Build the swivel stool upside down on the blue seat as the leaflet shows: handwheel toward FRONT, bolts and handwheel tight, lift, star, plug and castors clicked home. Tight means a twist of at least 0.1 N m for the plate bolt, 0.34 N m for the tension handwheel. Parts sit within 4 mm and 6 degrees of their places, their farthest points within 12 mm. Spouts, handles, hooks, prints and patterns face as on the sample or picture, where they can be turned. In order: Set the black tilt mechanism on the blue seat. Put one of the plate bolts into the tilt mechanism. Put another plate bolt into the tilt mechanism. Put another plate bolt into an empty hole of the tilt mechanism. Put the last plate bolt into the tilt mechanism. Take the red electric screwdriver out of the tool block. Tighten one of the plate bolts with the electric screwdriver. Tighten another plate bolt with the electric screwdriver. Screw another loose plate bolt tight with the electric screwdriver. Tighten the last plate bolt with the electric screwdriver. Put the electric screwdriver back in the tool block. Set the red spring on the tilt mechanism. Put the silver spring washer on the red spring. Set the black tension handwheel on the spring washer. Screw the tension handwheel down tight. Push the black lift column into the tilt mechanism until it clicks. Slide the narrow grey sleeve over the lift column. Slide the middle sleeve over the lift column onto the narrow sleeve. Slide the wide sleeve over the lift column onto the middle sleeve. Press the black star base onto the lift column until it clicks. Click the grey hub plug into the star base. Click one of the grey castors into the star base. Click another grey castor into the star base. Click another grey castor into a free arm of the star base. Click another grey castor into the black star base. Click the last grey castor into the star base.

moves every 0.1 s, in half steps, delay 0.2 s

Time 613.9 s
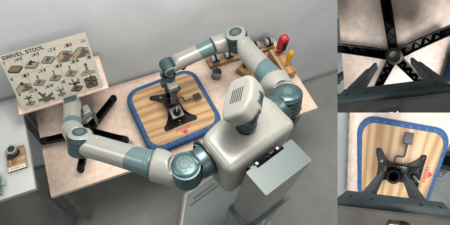C560 R487912504500600500539500408070e568828525 L376926465500600500582500558122e405817395

R504490499
R504474499
R504456499
R512446500
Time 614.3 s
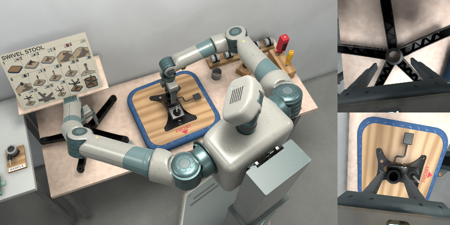C560 R488911504500600500539500408070e568827526 L376926465500600500582500558122e405817395

R525444498
R553458496
R581474496
R610498494
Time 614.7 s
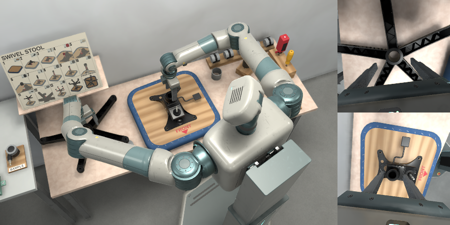C560 R491902504500600500539500408070e572822528 L376926465500600500582500558122e405817395

R628512492500500500500
R639522490
R641526490
R641528490
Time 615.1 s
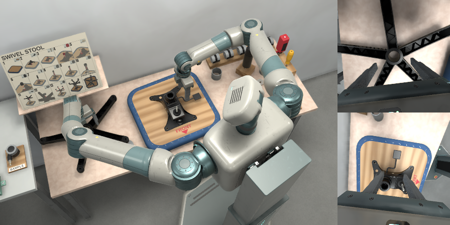C560 R512903503500600501539501408070e591823532 L376926465500600500582500558122e405817395

R641528492500498500460e628506496
R641528492500500500460e631500491
R639528490498500500469
R639530490498500498500
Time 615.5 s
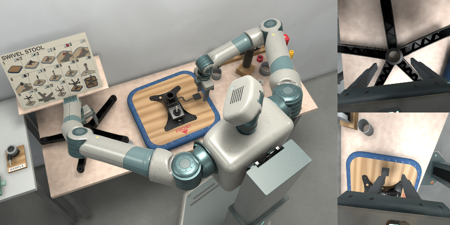C560 R536908502499600501540501408030e614824532 L376926465500600500582500558122e405817395

R639530490
R639528492
R641528490
R641528490
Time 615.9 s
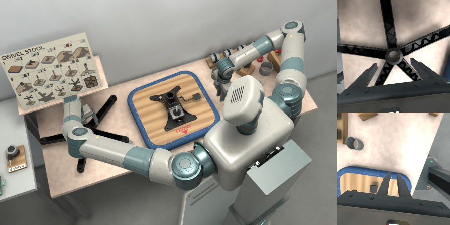C560 R560913500500600500540501408024e638825526 L377926465500600500582500558122e405817395

R639530490
R639530490e625468429
R639530490
R639528492
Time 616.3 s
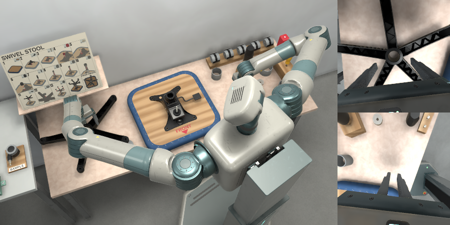C560 R584919499500600500540500408024e662821515 L377926465500600500582500558122e405817395

R639528490
R639528492
R639528492
R635530491500498500500
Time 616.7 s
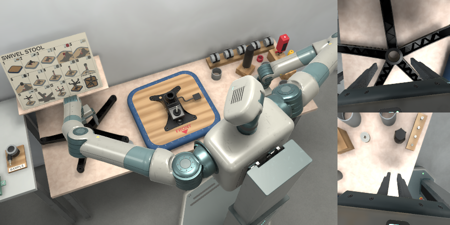C560 R608924498500600500540500408024e681813500 L377926465500600500582500558122e405817396

R629532490
R610534492
R586536492
R555530496
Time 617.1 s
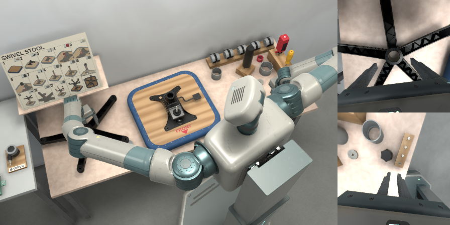C560 R630930496499600500541500409024e692805486 L377926465500600500582500558122e405817396

R529524496
hold
hold
R500500498
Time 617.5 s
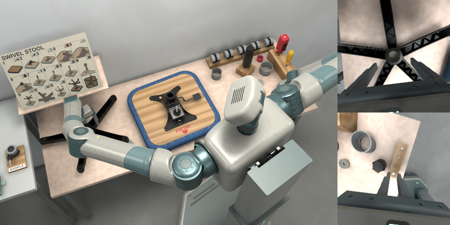C560 R638935496500600500541500409024e694804485 L377926465500600500582500558122e405817396

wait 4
R496498497
hold
hold
hold
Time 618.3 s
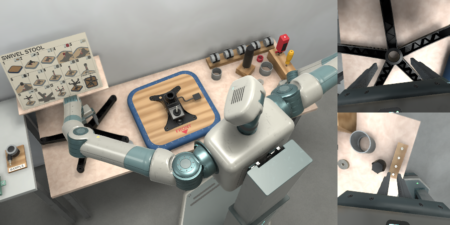C560 R637935496500600500541500409024e693804485 L377926465500600500582500558122e405817396

R498504498
R498512500500502500500
R498524500
R498530500
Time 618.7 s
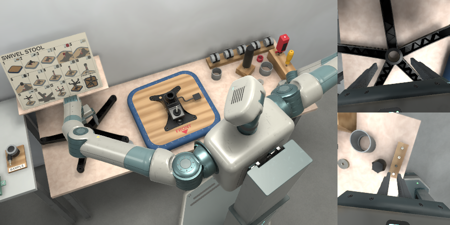C560 R637936496500600500541500409024e693805486 L377926465500600500582500558122e405817396

R500528498
R500522498
hold
hold
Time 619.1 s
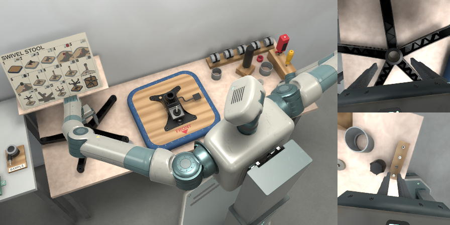C560 R637941496500600500540500408024e691808489 L377926465500600500582500558122e405817396

hold
R500498498500500500476
hold
hold
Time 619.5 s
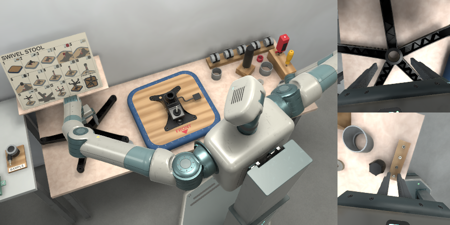C560 R637941496500600500540500408010e690808489 L377926465500600500582500558122e405817396

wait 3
R500496498
R500492498
R498484498
R498476498
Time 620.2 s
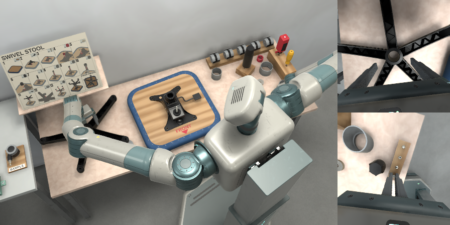C560 R637941496500600500540500408009e691808489 L377926465500600500582500558122e405817396

R500468498
R498462498
R490460499
R474460500
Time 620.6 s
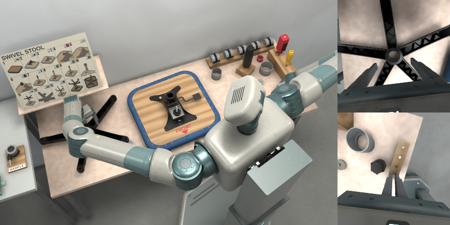C560 R637937496500600500540500408009e692805486 L377926465500600500582500558122e405817396

R447462504
R422464507
R395466511
R379466511
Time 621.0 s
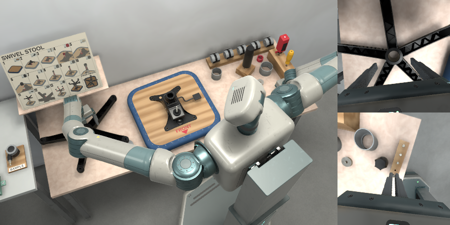C560 R631931497500600500540500408009e692806487 L377926465500600500582500558122e405817396

R371466512
R369466511e414546589
R369466511
R369464513
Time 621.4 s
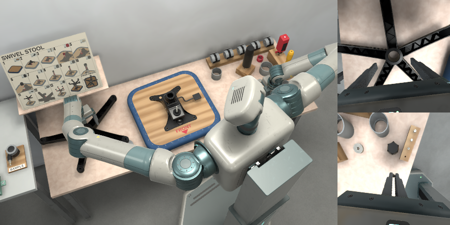C560 R610925499500600500540500408009e681814500 L377926465500600500582500558122e405817396

R369464513
R367466511
R367466511
R367466511
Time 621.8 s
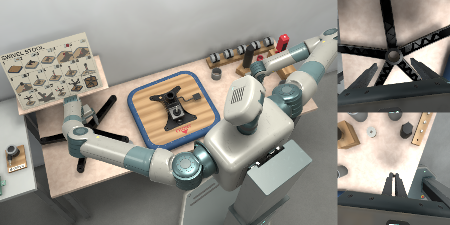C560 R587919501500600500540500408009e663820515 L377926465500600500582500558122e405817396

R367464511e368512562
R369466513e363504555
R367464513
R369466513
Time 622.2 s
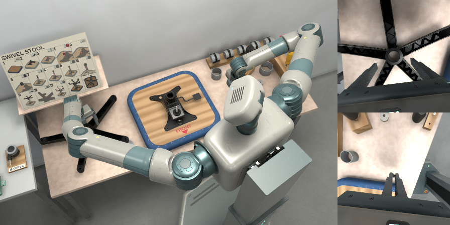C560 R564914504500600500540500408009e640823526 L377926465500600500582500558122e405817395

R369466511
R369466511
R369466511
R369464513
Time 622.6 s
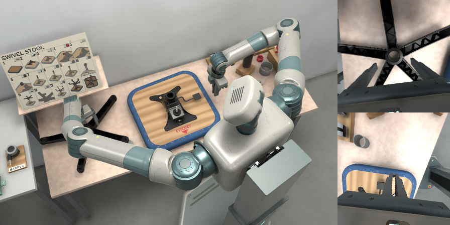C560 R541908506500600500540499408009e618823532 L376926465500600500582500558122e405817395

R369464513
R369466513502500502500e373482498
R369470513e374482492
R369474511e373488484
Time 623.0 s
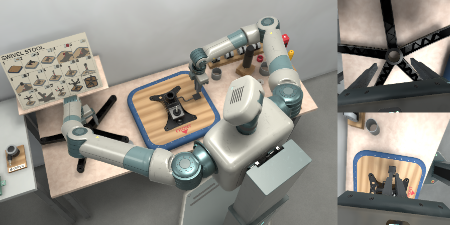C560 R518902509500600499540499408009e596821533 L376926465500600500582500558122e405817395

R369482511
R369490513
R375508512
R383526511
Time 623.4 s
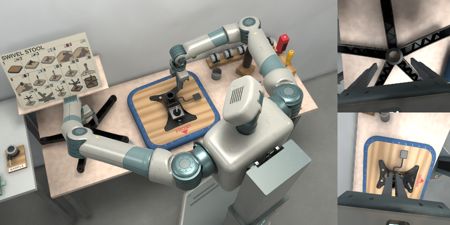C560 R495898511500600500540500408009e574819529 L376926465500600500582500558122e405817395

R397554511
R409578511
R426596509
R440602508
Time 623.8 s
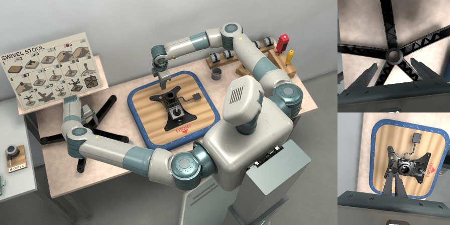C560 R474904513501600499540499408009e556824521 L376926465500600500582500558122e405817395

R457590506
R469574504
R484548502
R496528501502500500500
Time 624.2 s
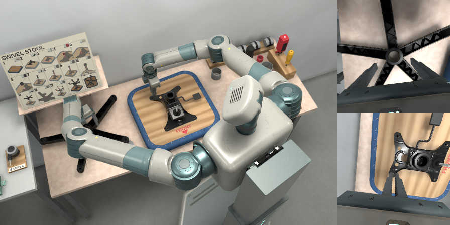C560 R463920514500600500540499408009e546833513 L376926465500600500582500558122e405817395

hold
R504504501
hold
hold
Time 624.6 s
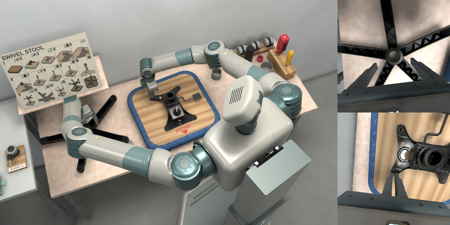C560 R462926514500600500540500408009e544835511 L376926465500600500582500558122e405817395

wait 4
R506496501
hold
hold
hold
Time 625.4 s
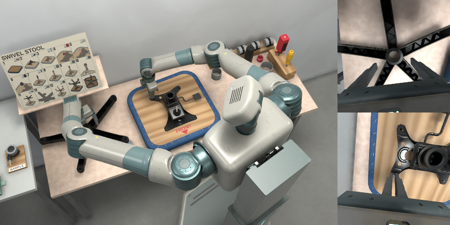C560 R462926514500600500540500408009e544835511 L376926465500600500582500558122e405817395

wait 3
R502500498
R502504498
R502508498
R504510501
R504510501
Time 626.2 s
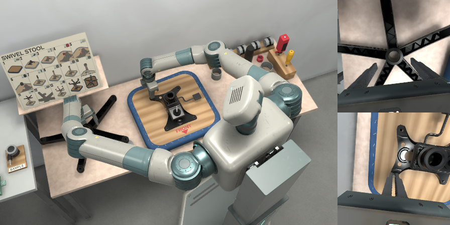C560 R462926514500600500540500408009e544835511 L376926465500600500582500558122e405817395

R504510501
R502510498
R502510498498500500500
hold
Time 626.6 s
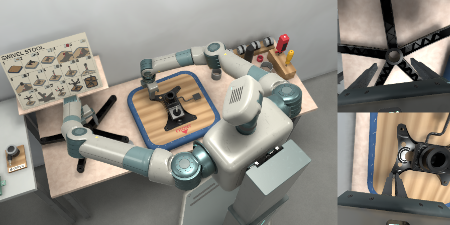C560 R462928515500600500540500408009e544836510 L376926465500600500582500558122e405817395

hold
hold
R502498498502500502510
R502498498502500502508
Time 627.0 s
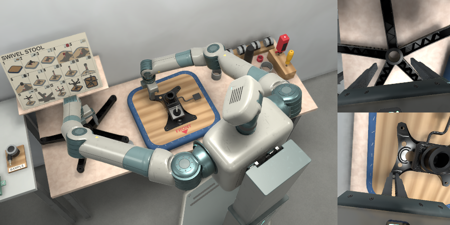C560 R462929514500600499540499408009e544837510 L376926465500600500582500558122e405817395

R504498501500500500500
hold
hold
R502496498
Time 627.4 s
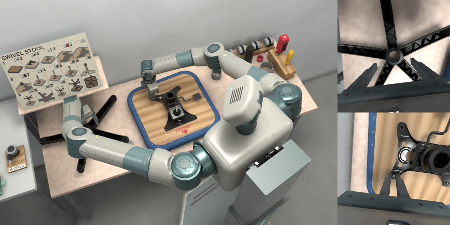C560 R462930515500600500540500408017e544837510 L376926465500600500582500558122e405817395

R502494498
R502488498
R504482499
R508470499
R512458498
